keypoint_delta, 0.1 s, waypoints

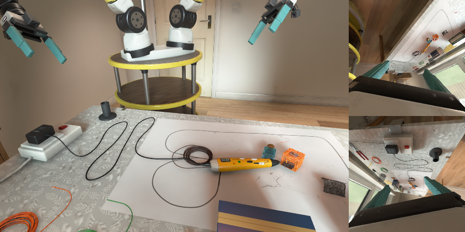R -407 102 646, 61 67 -42, 23 36 90, 110. L 313 81 776, -58 67 -47, 22 -42 -88, 110. Camera 368, -2 46 89, 100 4 0

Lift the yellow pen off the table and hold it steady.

R500500500509514536491486464
